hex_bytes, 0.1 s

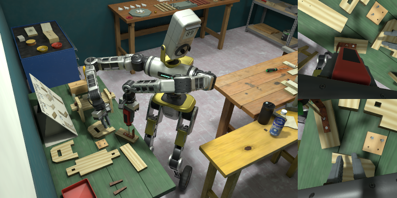R -235 1081 1098, 26 95 -16, -52 0 -85, 20. L -104 999 1074, -6 100 -6, -77 -1 63, 42. Base. Camera 1988, 1 63 78, 100 -1 0

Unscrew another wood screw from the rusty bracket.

800800800800800800D1B800800800800800800B60800800800
